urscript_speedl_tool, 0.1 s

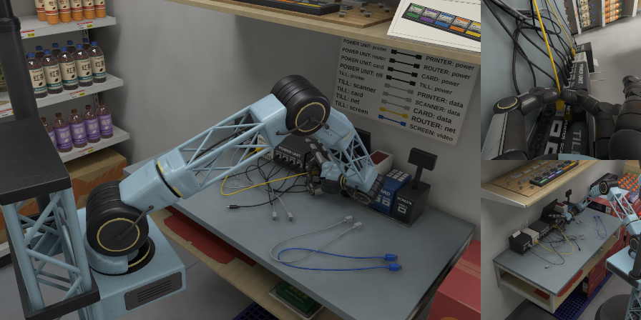R 265 792 1329, -54 30 79, 10 -90 41, 0, tips 0 -15 158, 30 114 165, 0 8 159, -30 115 165. Base. Camera 851, 1 49 87, 100 -2 0

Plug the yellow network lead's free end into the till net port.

speedl(in_tool([-0.011, 0.000, -0.001, 0.21, -0.03, -0.31]), a=5)
rq_move(255)
set_thumb([0.000, 0.000, 0.000])
set_index([0.000, 0.000, 0.000])
set_middle([0.000, 0.000, 0.000])
set_ring([0.000, -0.014, 0.004])
set_base([0.000, 0.000, 0.00])
